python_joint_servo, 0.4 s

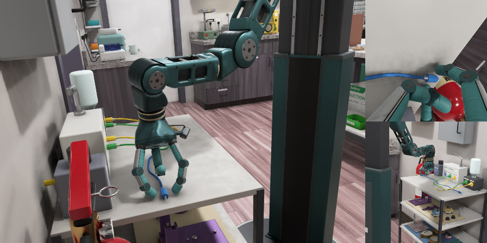R joints 6 30 62 -9 -97 -66, 570 2 10, 25 43 -87, 44 75 50, 40, tips 0 30 106, 24 14 152, -24 14 152. Torso joints 752. Base. Camera 897 447 350, -63 -70 -33, -73 68 -7
arm.servo_j([0.097, 0.528, 1.086, -0.159, -1.689, -1.150])
arm.gripper.move(0.040)
arm.move_thumb(0.000, 0.030, 0.106)
arm.move_index(0.024, 0.014, 0.152)
arm.move_middle(-0.024, 0.014, 0.152)
torso.move(0.752)
base.move(0.000, 0.000, 0.000)

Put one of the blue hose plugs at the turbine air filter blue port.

arm.servo_j([0.097, 0.528, 1.085, -0.159, -1.688, -1.150])
arm.gripper.move(0.020)
arm.move_index(0.009, 0.005, 0.147)
arm.move_middle(-0.009, 0.006, 0.147)
